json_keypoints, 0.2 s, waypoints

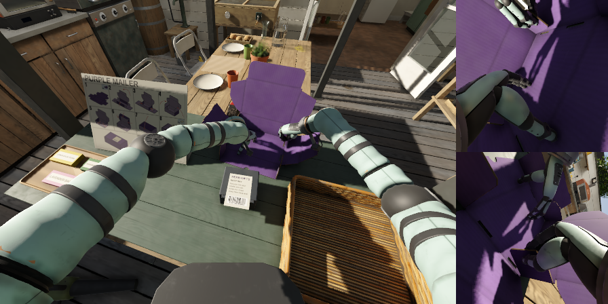R 627 -243 50, 30 -12 -95, 39 92 0, 0, tips 11 33 104, 18 43 104, 5 42 104. L 619 -81 11, 10 10 -99, -74 67 -1, 81, tips 12 11 103, 18 -90 104, 4 -97 104. Base. Head 0 45. Camera 128 -1 579, 63 0 -78, 0 -100 0
{"right": {"points": [591.4, -227.8, 163.3, 623.4, -251.9, 49.8, 631.3, -233.6, 49.9], "thumb": [11.2, 32.6, 103.6], "index": [18.3, 42.6, 104.2], "middle": [4.7, 42.0, 104.3]}, "left": {"points": [606.4, -93.3, 130.2, 581.4, -47.6, 11.0, 656.1, -114.9, 11.9], "thumb": [12.1, 10.5, 102.8], "index": [17.6, -89.6, 103.6], "middle": [3.7, -97.1, 104.2]}, "base": [0.0, 0.0, 0.000], "head": [-0.001, 0.780]}

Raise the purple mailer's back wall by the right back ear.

{"right": {"points": [587.3, -225.9, 151.8, 618.3, -249.7, 37.9, 626.1, -231.3, 37.9], "thumb": [19.1, 60.6, 88.6], "index": [16.4, 26.6, 95.5], "middle": [4.2, 32.0, 99.0]}, "left": {"points": [606.2, -92.5, 121.2, 581.7, -47.4, 2.5, 653.0, -112.0, 2.3], "thumb": [14.2, 6.0, 103.7], "index": [18.0, -88.8, 103.8], "middle": [4.7, -95.0, 105.2]}, "base": [0.0, 0.1, 0.000], "head": [0.001, 0.779]}
